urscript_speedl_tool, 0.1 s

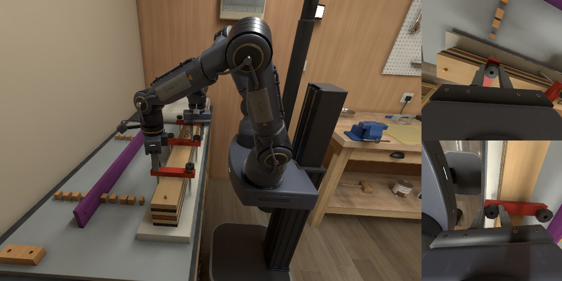R -43 404 781, 0 100 0, -99 0 -12, 31. L -170 403 566, -1 100 0, -21 0 98, 30. Base. Camera 590, 2 47 88, 100 -4 0

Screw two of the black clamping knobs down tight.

speedl(in_tool([0.001, -0.011, 0.002, -0.01, 0.01, 2.20]), a=5) # right
rq_move(253) # right
speedl(in_tool([0.000, 0.000, 0.000, -0.01, 0.00, 2.20]), a=5) # left
rq_move(253) # left
set_base([0.000, 0.000, 0.00])
